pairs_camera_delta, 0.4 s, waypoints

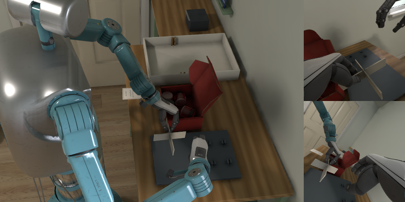R 149 176 1274, -1 22 98, 28 -94 21, 40, tips 15 19 124, 21 74 126, 4 74 125. L 69 114 1457, 3 93 37, -99 7 -10, 0, tips 15 -39 124, 21 -52 126, 4 -52 126. Base. Camera 2049, 1 -68 -73

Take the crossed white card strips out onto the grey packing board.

R: position x=+10 y=+14 z=-7 rotation rx=-16.8 ry=+12.5 rz=-11.8 grip=+1 thumb thumb_x=+0 thumb_y=-1 thumb_z=+1 index index_x=+0 index_y=+0 index_z=+0 middle middle_x=+0 middle_y=+0 middle_z=+0 | L: position x=+5 y=+36 z=+18 rotation rx=+2.5 ry=-1.1 rz=+2.3 thumb thumb_x=+0 thumb_y=-13 thumb_z=-4 index index_x=-1 index_y=+8 index_z=-3 middle middle_x=+1 middle_y=+4 middle_z=-2 | base forward=+0 left=+0 turn_left=+0.0
